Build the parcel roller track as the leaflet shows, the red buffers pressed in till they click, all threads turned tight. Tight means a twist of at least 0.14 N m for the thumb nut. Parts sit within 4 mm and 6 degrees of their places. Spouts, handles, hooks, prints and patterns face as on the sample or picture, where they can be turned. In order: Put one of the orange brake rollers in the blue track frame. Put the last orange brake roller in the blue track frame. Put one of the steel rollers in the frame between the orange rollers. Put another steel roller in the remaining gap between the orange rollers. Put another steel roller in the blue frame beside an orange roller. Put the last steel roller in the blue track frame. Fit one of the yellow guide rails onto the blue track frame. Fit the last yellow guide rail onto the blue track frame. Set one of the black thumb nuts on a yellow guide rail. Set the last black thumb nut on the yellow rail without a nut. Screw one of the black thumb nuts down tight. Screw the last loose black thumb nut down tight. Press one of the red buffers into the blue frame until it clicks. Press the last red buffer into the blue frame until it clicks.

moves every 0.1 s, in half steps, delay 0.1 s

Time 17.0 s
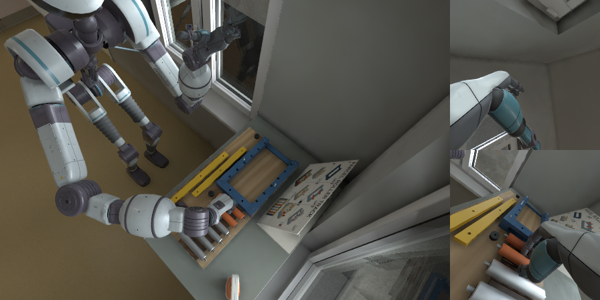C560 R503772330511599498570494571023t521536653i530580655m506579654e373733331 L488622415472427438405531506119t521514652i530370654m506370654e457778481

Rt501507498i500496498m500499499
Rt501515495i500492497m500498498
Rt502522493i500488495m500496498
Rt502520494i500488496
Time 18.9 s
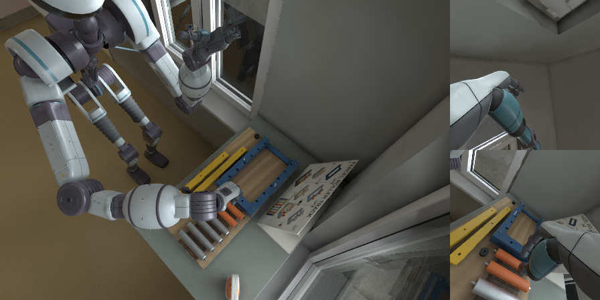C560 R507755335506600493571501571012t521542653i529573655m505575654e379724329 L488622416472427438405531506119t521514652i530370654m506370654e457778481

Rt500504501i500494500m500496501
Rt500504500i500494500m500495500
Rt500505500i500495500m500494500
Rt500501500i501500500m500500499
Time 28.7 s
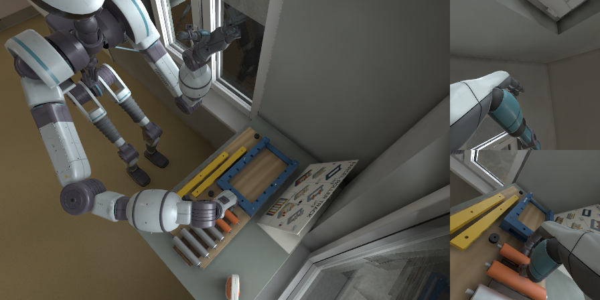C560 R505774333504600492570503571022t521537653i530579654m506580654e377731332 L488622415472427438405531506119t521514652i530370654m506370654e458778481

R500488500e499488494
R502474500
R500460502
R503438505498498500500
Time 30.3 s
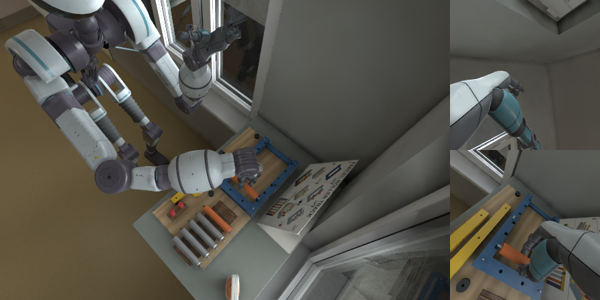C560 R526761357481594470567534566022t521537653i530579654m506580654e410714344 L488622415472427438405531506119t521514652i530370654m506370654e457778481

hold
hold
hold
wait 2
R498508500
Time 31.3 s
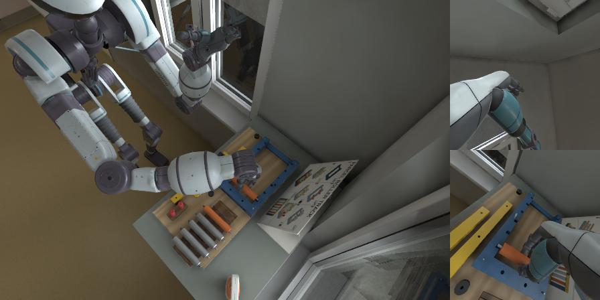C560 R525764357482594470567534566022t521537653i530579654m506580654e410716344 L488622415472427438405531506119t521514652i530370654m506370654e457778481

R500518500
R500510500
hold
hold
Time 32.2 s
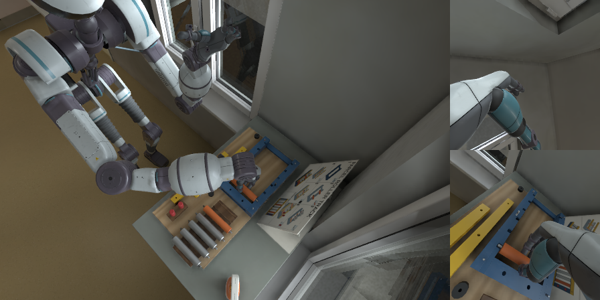C560 R525768357482594470567534566023t521537653i530580654m506581654e409718345 L488622415472427438405531506119t521514652i530370654m506370654e457778481

R500486498i500499500
R498474499
R494458493m500499500
R486448485503498497500
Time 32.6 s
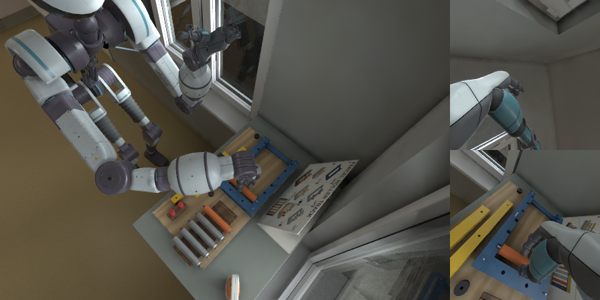C560 R525763357482594470567534566023t521537653i530580654m506581654e409716344 L488622415472427438405531506119t521514652i530370654m506370654e457778481

R465458460508498492500t500499500
R440478435513500488500i499501500e420510446
R425494416515500486500
R422498413516500483500m500501500
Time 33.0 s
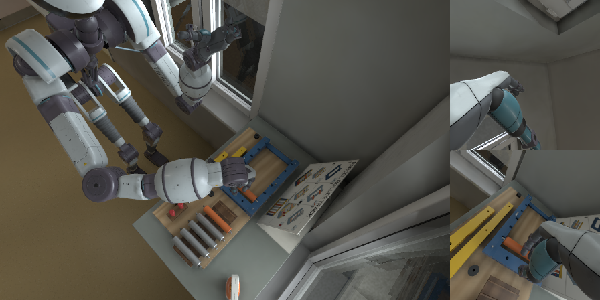C560 R517757348488596476568526569024t521536653i530580654m506580654e401716338 L488622415472427438405531506119t521514652i530370654m506370654e458778481

R422500415518500483500
R425502416517500485500
R436504428513500488500
R448512441512500491500e435514480
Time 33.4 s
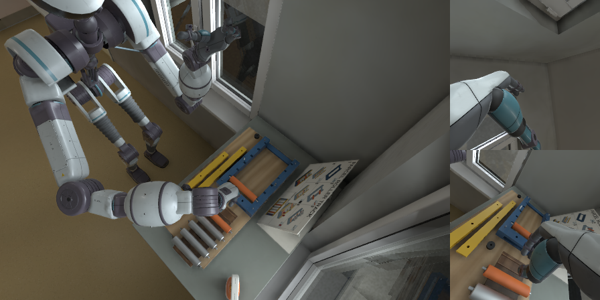C560 R502757331499599487570510571025t521536653i529580654m506581654e380722328 L488622415472427438405531506119t521514652i530370654m506370654e458778481

R465518461509500494500
R480522478503500497500
R494518493
R500516498500500500500
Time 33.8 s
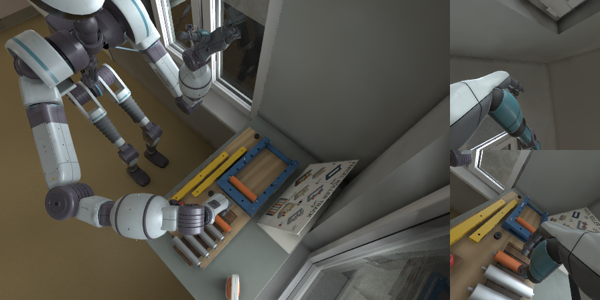C560 R496761324504600492570503571025t521536653i529580654m506581654e370725326 L488622415472427438405531506119t521514652i530370654m506370654e458778481

R500510500
hold
hold
hold
hold
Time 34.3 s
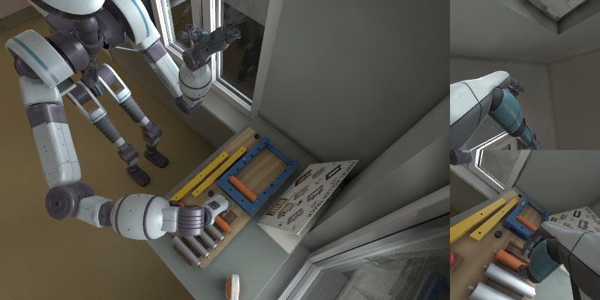C560 R496762324504600492570503571025t521536653i529580654m506581654e370725326 L488622415472427438405531506119t521514652i530370654m506370654e458778481

R502516501
R505530503
R505542505
R505540503500498500500
R502538501
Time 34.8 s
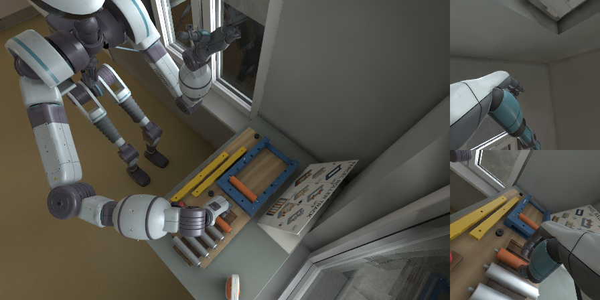C560 R496767325504600492570503571025t521536653i529580654m506581654e370728327 L488622415472427438405531506119t521514652i530370654m506370654e458778481

R500532500
R500518500
R500508500
Rt501499501
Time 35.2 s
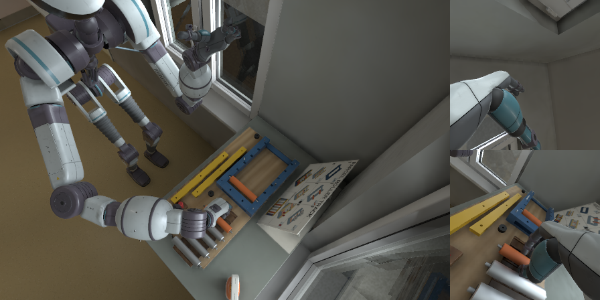C560 R497773325504600492570503572025t521536653i529581654m506581654e371730328 L488622415472427438405531506119t521514652i530370654m506370654e458778481

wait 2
Ri501500500
Ri500501500m500497500
Rm500495500
Rt500501500m500501500
Rt501508498i500495499m500499499
Rt502516496i500490498m500497498
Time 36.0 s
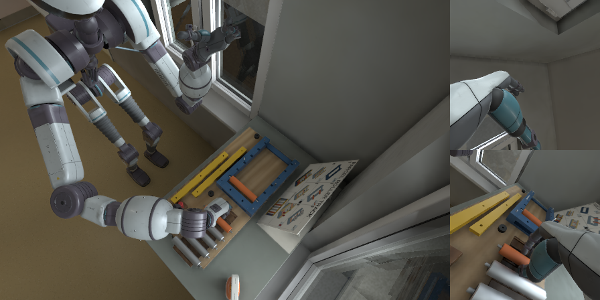C560 R497773325504600492569503572025t521536653i530582654m506580655e371730328 L488622415472427438405531506119t521514652i530370654m506370654e458778481

Rt502520494i500488497m500493498
hold
Ri500488497
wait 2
R500500500
R500496500
R500492500
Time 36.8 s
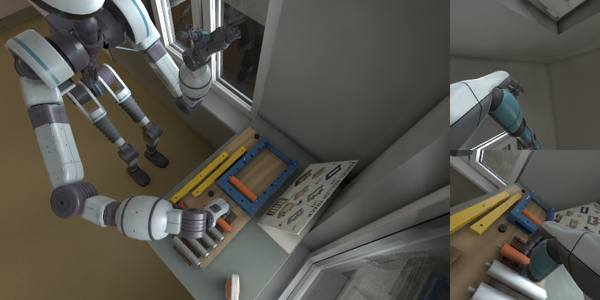C560 R497773325504600492570503572022t521538653i530580655m505580654e371730328 L488622415472427438405531506119t521514652i530370654m506370654e458778481

R500488500
R500474500
R500458500
R505434503
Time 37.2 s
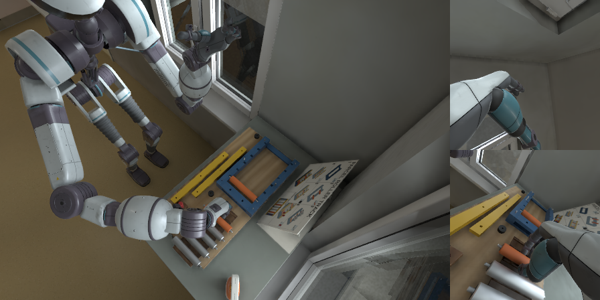C560 R497771325504600492569503572022t521538653i530580655m505580655e371729328 L488622415472427438405531506119t521514652i530370654m506370654e458778481

R511418512e513464488
R529422532e528466495
R551446555e548478510
R571476575502500499500e564494525
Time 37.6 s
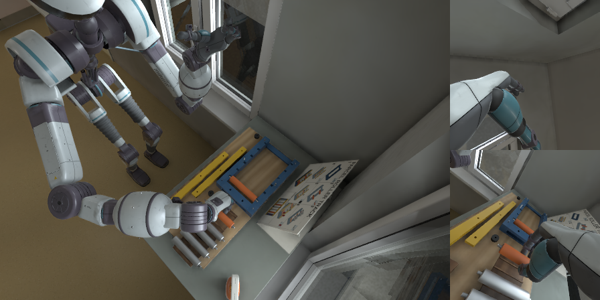C560 R499756327504600492570503572022t521538653i530580655m505580655e374723326 L488622415472427438405531506119t521514652i530370654m506370654e458778481

R579492581e568498530
R579500583e569500534
R577498583501502498500e569500536
R577498581e568498538
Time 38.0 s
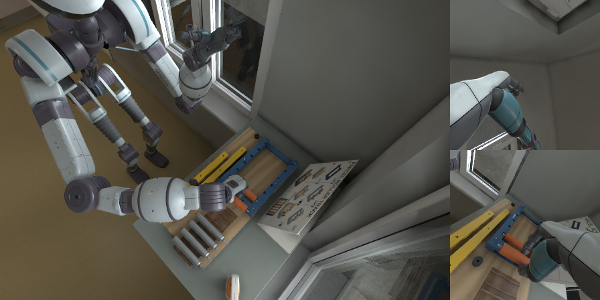C560 R516754345504600493570503572022t521538653i530580655m505580655e391722334 L488622415472427438405531506119t521514652i530370654m506370654e457778481

R577498581
R577498581
R577500583
R577500581501500498500
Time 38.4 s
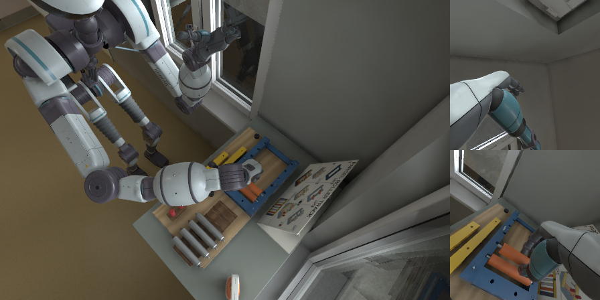C560 R530754360504600493570502571022t521538653i530580655m505580655e402721341 L488622415472427438405531506119t521514652i530370654m506370654e457778481

R577498581
R571502575e561486552
R560512563500502498500e551488545
R540524543i499488496m501493497
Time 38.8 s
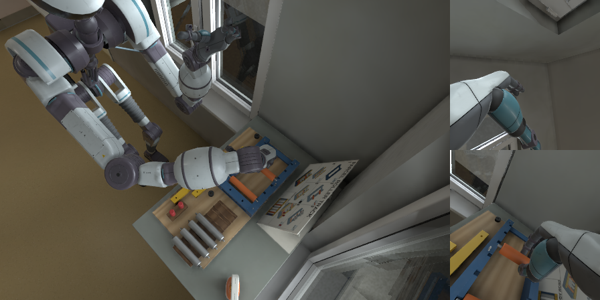C560 R547754378505600494570501571022t521538653i530580655m505580655e419718354 L488622415472427438405531506119t521514652i530370654m506370654e457778481

R522528523
R506528507
R500520500
R500512498
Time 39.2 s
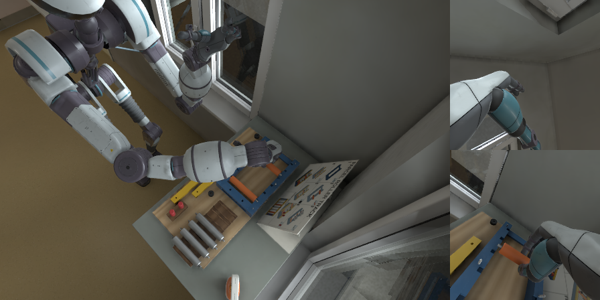C560 R551760382505600494571500571021t521538653i529580654m506580654e421720358 L488622415472427438405531506119t521514652i530370654m506370654e458778481

hold
hold
hold
hold
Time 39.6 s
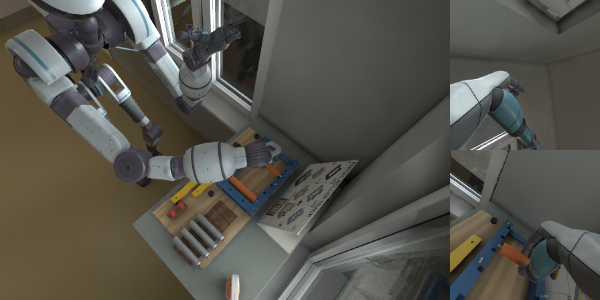C560 R551761382505600494571500571021t521538653i529580654m506580654e421721358 L488622415472427438405531506119t521514652i530370654m506370654e458778481

hold
R494508501500498498500
R492518502
R492526500500498500500
R496524501
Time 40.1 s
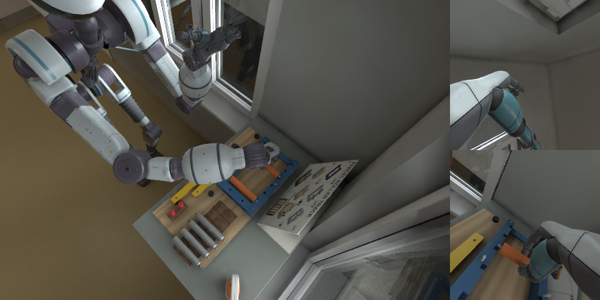C560 R550764382506600494570500571021t521538653i529580654m506580654e420723358 L488622415472427438405531506119t521514652i530370654m506370654e458778481

R498524500
R500520502
R500510500
hold
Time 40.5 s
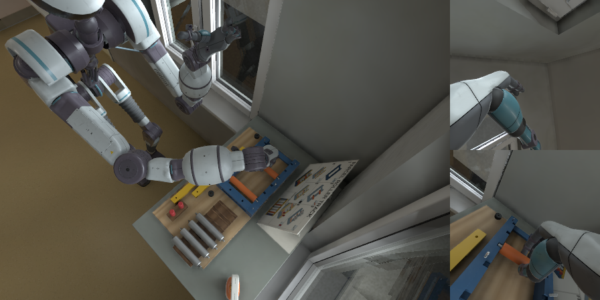C560 R550768382506600494570500571021t521538653i529580654m506580654e419725358 L488622415472427438405531506119t521514652i530370654m506370654e458778481

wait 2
Rt502514496i500491497m500495498
Rt501505499i500497499m500498499
R500498500t500499500i500501500m500501500
R500496500
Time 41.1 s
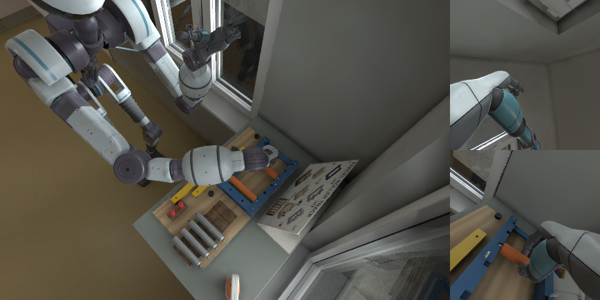C560 R550768382506600494570500571023t521537653i529580654m506580654e419725358 L488622415472427438405531506119t521514652i530370654m506370654e458778481

R500488500
R500476500
R495456495
R486444485t500499500
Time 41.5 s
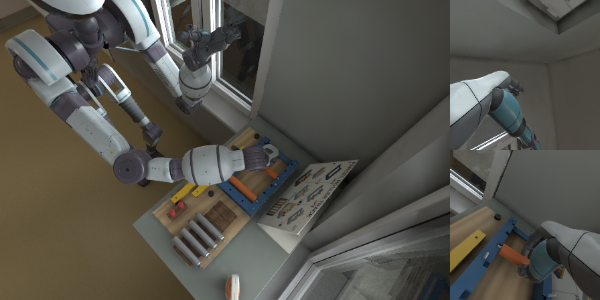C560 R550765382506600494570500571024t521536653i529581654m506581654e419723357 L488622415472427438405531506119t521514652i530370654m506370654e458778481

R463456460e469486459
R440478435e446498444
R425496418
R423500417500500502500
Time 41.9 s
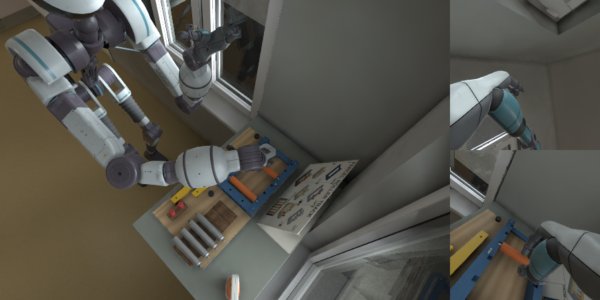C560 R543757375506600493570500571025t521536653i529581654m506581654e414721350 L488622416472427438405531506119t521514652i530370654m506370654e458778481

R423500417
R423500419
R423500419499500502500
R423500419e431498456
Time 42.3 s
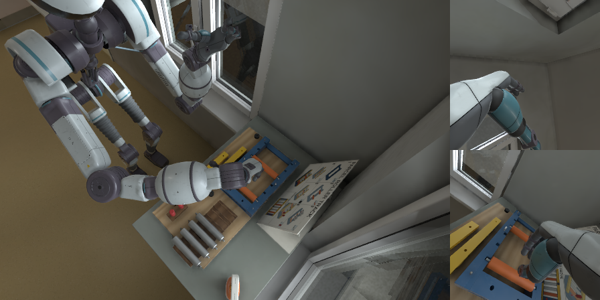C560 R527757358506600493570500571025t521536653i529581654m506581654e399724340 L488622415472427438405531506119t521514652i530370654m506370654e458778481

R423502419e429496458
R423500419500500502500e430496462
R423500419e433498466
R426500420
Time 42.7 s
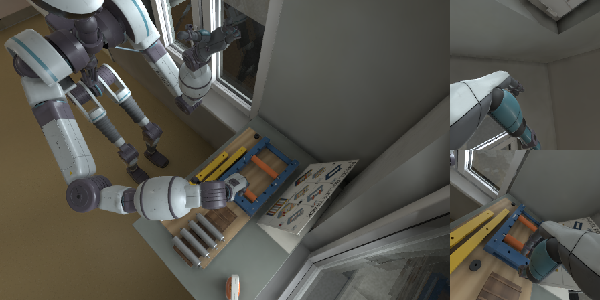C560 R510757340505600493570501571025t521536653i529581654m506581654e380724330 L488622415472427438405531506119t521514652i530370654m506370654e458778481

R424502421
R426500422499500502500
R434502430
R446508444
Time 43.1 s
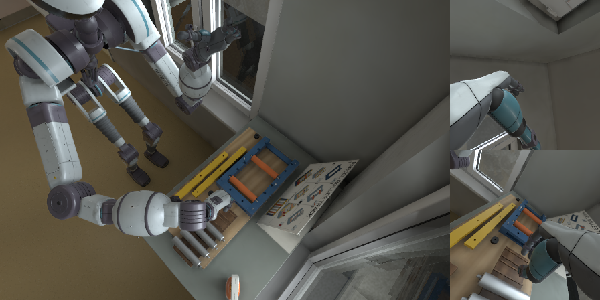C560 R495757324505600492570502571025t521536653i529581654m506581654e368724325 L488622415472427438405531506119t521514652i530370654m506370654e458778481

R463518462
R480522478
R494520491
R499516496
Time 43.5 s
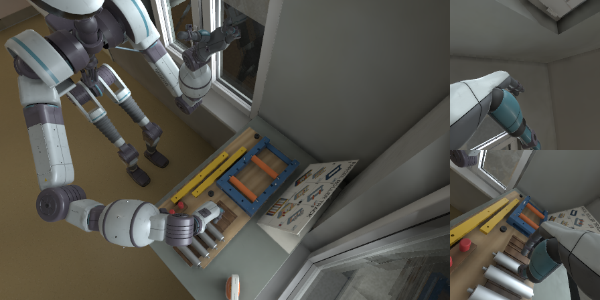C560 R488761317505600492570502571025t521536653i529581654m506581654e363725324 L488622415472427438405531506119t521514652i530370654m506370654e458778481

Re500496498
R500504502
hold
hold
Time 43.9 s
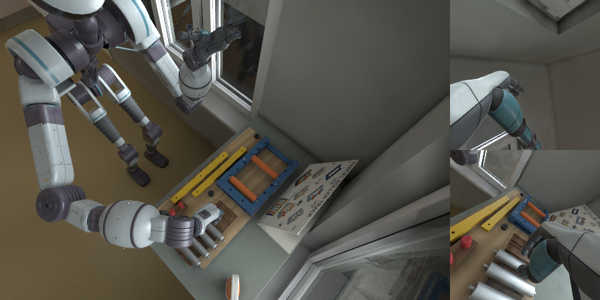C560 R488762316504600492570503571025t521536653i529581654m506581654e363725324 L488622415472427438405531506119t521514652i530370654m506370654e458778481

hold
R504514501
R507530502
R507542504
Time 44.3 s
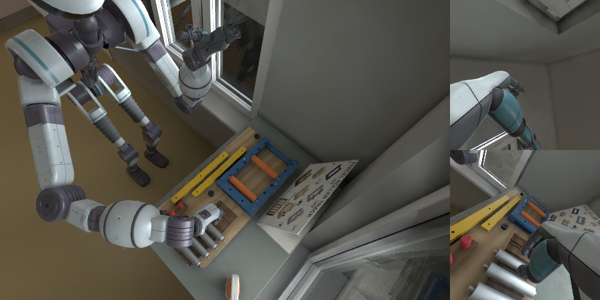C560 R489765317504600492570503571025t521536653i529581654m506581654e364726324 L488622415472427438405531506119t521514652i530370654m506370654e458778481

R505542503
R502538501
R500532500
R500518500
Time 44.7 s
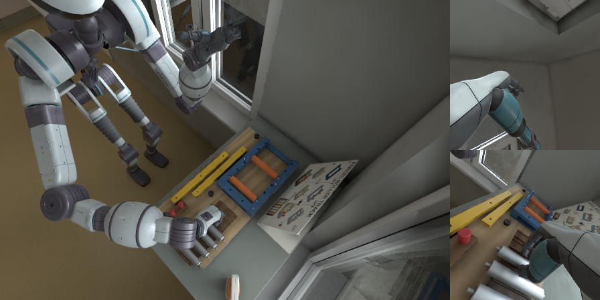C560 R489773317504600492570503571025t521535653i529581654m506581654e364729326 L488622415472427438405531506119t521514652i530370654m506370654e458778481

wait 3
Rt500499500i500497500m500497500
Ri500496500m500496500
Ri500498500m500501500
R500502498t501507499i500497499m500500499
Rt502515497i500493498m500497499
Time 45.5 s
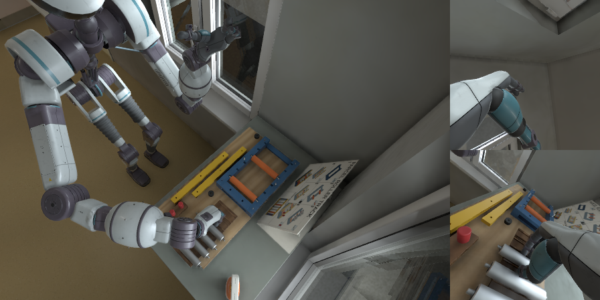C560 R489773317504600492570503571025t521535653i529579655m506580654e364729326 L488622415472427438405531506119t521514652i530370654m506370654e458778481

Rt502520494i500489496m500494498
Rt502518495
Rt502519495i500487496m500493498
Rt502518495
hold
R500500500
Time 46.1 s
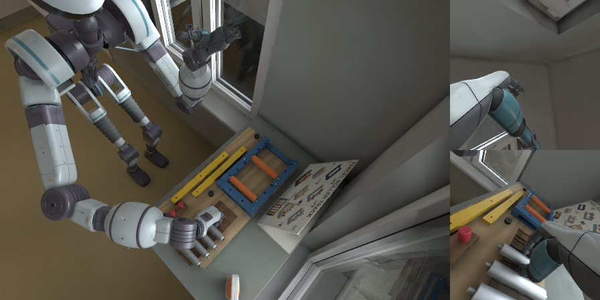C560 R489773317504600492570503571022t521537653i530579654m506579654e364729326 L488622415472427438405531506119t521514652i530370654m506370654e458778481

R500498500
R500492500
R502488500
R502474500
R500458500
R503434505
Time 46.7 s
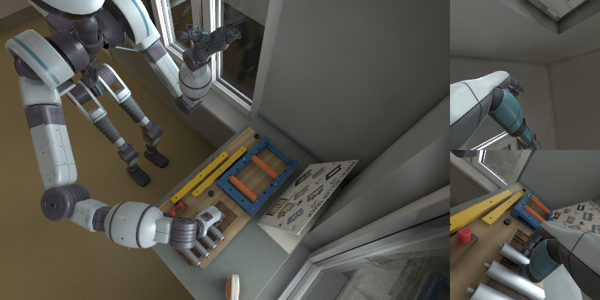C560 R489771317504600492570503571021t521537653i530579654m506579654e364729326 L488622415472427438405531506119t521514652i530370654m506370654e458778481

R509416512e513464486
R529420532e529466493
R551448555e547480506
R569478577502500499500e563496519
